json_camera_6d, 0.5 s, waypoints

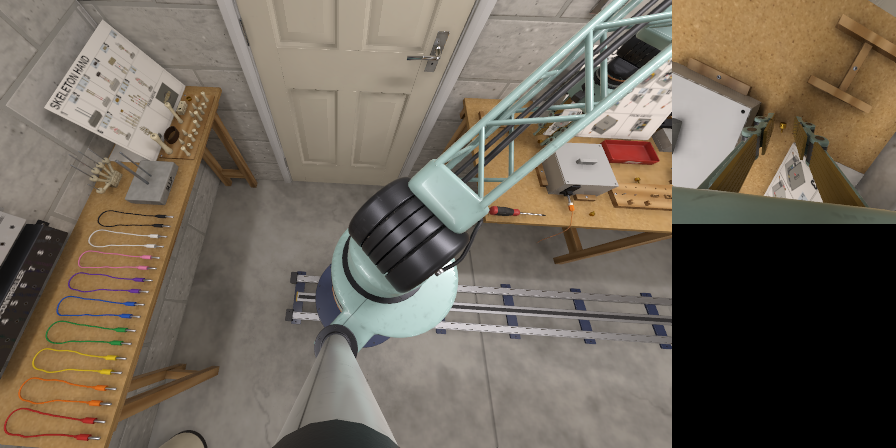R 825 -350 954, 0 36 93, -25 -90 35, 38. Base. Head -45 69. Camera 1628, 0 -36 -93
{"arm": {"position": [0.825, -0.350, 0.954], "rotation": [-0.968, 0.233, -0.093, -0.251, -0.901, 0.353], "gripper": 0.038}, "base": [0.000, 0.000, 0.000], "head": [-0.787, 1.199]}

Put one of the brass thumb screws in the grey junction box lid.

{"arm": {"position": [0.823, -0.342, 0.973], "rotation": [-0.968, 0.234, -0.087, -0.249, -0.903, 0.349], "gripper": 0.027}, "base": [0.000, 0.000, 0.000], "head": [-0.788, 1.195]}
